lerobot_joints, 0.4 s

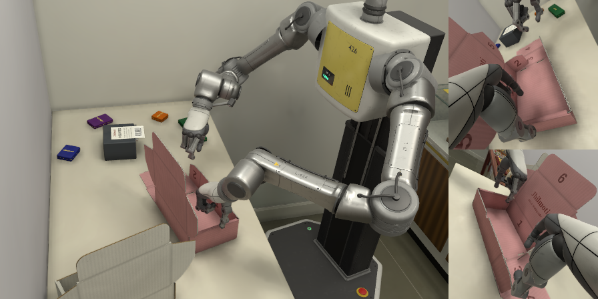R joints 26 37 -40 126 35 -69 18, 561 -93 123, 10 9 -99, 69 71 14, 29, tips 14 18 124, 17 80 123, 7 47 80, -10 44 71. L joints 45 53 -53 107 78 -56 -18, 613 163 103, 0 1 -100, -32 95 1, 41, tips 12 -13 134, 16 -93 135, 7 -47 79, -11 -44 71. Torso joints 775. Base. Camera 1066 1034 1037, -39 -72 -58, -90 43 7
{"right_j1.pos": 25.8, "right_j2.pos": 37.3, "right_j3.pos": -39.7, "right_j4.pos": 125.6, "right_j5.pos": 35.4, "right_j6.pos": -69.0, "right_j7.pos": 17.8, "right_grip.pos": 28, "right_thumb_x.pos": 14.2, "right_thumb_y.pos": 18.2, "right_thumb_z.pos": 123.9, "right_index_x.pos": 16.7, "right_index_y.pos": 79.9, "right_index_z.pos": 123.0, "right_middle_x.pos": 6.6, "right_middle_y.pos": 46.8, "right_middle_z.pos": 80.2, "right_ring_x.pos": -10.4, "right_ring_y.pos": 43.6, "right_ring_z.pos": 71.3, "left_j1.pos": 45.5, "left_j2.pos": 52.9, "left_j3.pos": -52.7, "left_j4.pos": 107.5, "left_j5.pos": 77.9, "left_j6.pos": -56.2, "left_j7.pos": -17.6, "left_grip.pos": 39, "left_thumb_x.pos": 12.4, "left_thumb_y.pos": -13.2, "left_thumb_z.pos": 134.1, "left_index_x.pos": 16.3, "left_index_y.pos": -93.4, "left_index_z.pos": 135.4, "left_middle_x.pos": 7.2, "left_middle_y.pos": -46.9, "left_middle_z.pos": 79.5, "left_ring_x.pos": -10.9, "left_ring_y.pos": -43.6, "left_ring_z.pos": 70.7, "t1.pos": 775.1, "forward.pos": 0.0, "left.pos": 0.0, "turn_left.pos": 0.0}

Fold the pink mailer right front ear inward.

{"right_j1.pos": 25.8, "right_j2.pos": 37.3, "right_j3.pos": -39.7, "right_j4.pos": 125.6, "right_j5.pos": 35.4, "right_j6.pos": -69.0, "right_j7.pos": 17.9, "right_grip.pos": 27, "right_thumb_x.pos": 14.3, "right_thumb_y.pos": 20.2, "right_thumb_z.pos": 122.1, "right_index_x.pos": 16.5, "right_index_y.pos": 82.1, "right_index_z.pos": 123.3, "right_middle_x.pos": 6.6, "right_middle_y.pos": 47.3, "right_middle_z.pos": 80.6, "right_ring_x.pos": -11.4, "right_ring_y.pos": 43.6, "right_ring_z.pos": 71.5, "left_j1.pos": 43.2, "left_j2.pos": 50.3, "left_j3.pos": -53.9, "left_j4.pos": 112.2, "left_j5.pos": 58.4, "left_j6.pos": -56.4, "left_j7.pos": 9.2, "left_grip.pos": 64, "left_thumb_x.pos": 9.3, "left_thumb_y.pos": 5.0, "left_thumb_z.pos": 134.1, "left_index_x.pos": 16.2, "left_index_y.pos": -110.6, "left_index_z.pos": 135.0, "left_middle_x.pos": 7.2, "left_middle_y.pos": -46.8, "left_middle_z.pos": 79.2, "left_ring_x.pos": -10.9, "left_ring_y.pos": -43.8, "left_ring_z.pos": 70.7, "t1.pos": 774.8, "forward.pos": 0.0, "left.pos": 0.0, "turn_left.pos": 0.0}
